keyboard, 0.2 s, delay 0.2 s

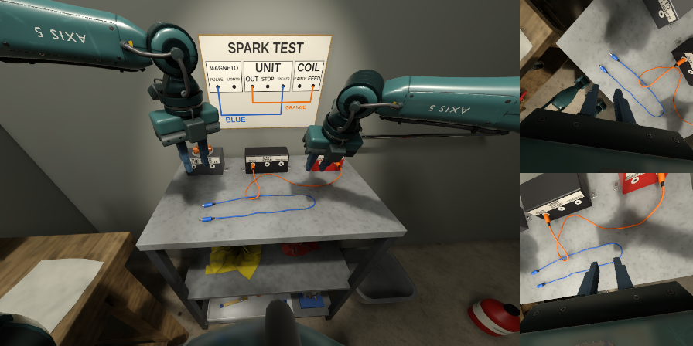R 150 262 384, -8 93 35, 100 8 3, 27. L -142 214 326, -7 99 7, 77 0 64, 27. Camera 418, 0 60 80, 100 0 0

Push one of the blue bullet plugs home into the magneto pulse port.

R> d35 r14 s29 l1 L> a2 f15 w8 i1 q8 j1
